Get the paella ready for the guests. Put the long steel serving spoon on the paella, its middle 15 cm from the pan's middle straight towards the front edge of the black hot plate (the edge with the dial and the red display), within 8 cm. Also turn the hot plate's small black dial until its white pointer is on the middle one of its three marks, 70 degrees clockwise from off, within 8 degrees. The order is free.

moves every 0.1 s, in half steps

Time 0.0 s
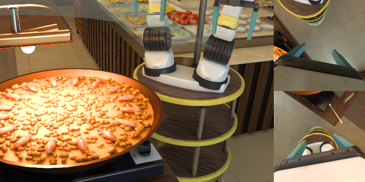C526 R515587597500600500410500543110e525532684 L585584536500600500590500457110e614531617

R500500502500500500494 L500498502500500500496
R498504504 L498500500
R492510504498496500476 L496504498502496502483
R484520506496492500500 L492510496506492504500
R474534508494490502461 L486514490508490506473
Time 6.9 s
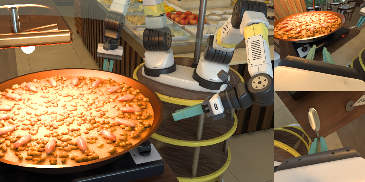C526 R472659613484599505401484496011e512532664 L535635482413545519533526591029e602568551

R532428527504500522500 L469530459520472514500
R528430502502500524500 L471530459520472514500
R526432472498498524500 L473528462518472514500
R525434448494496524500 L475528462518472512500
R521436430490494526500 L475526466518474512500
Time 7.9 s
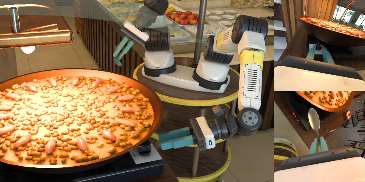C526 R484623582441580489420440495011e519531670 L523648465403524491491500600029e602580543

R518436410486494526500
R518438410488494526500 L498498502500498500500
R516444412488494524500
R516454410490494520500
R512468410494496516500
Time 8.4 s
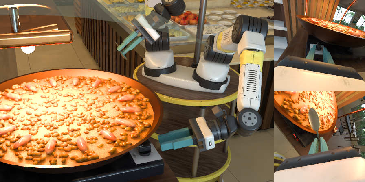C526 R489609556427565478434425499011e518531653 L523648465403524490490500599029e602580543

R510480410496496512500
R506496410500498508500
R504508412502500506500
R502516410504500502500
R502520412506500500500
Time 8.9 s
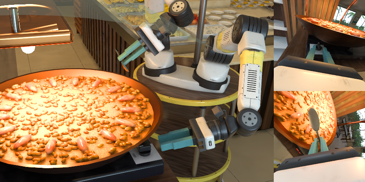C526 R490610531424561480438422497011e518537627 L523648465403524490490500599029e602580543

R500524412506500498500
R500524410506500500500
R500522410506500500500
R502522412506500500500
R501522418504500498500
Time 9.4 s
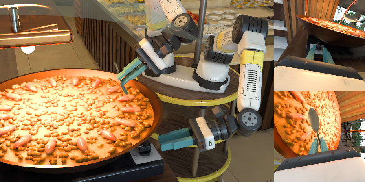C526 R490616508424563485437423492011e520551601 L523648465403524490490500599029e602580543

R499520426504500500500
R499514440504498500500
R499510452502498500500
R501506468500500500500
R500504482
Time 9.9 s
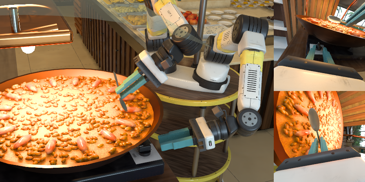C526 R490621491425564488436424490011e524565587 L523648465403524490490500600029e602580543

hold
hold
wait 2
R498498502
L498498502
R498498504
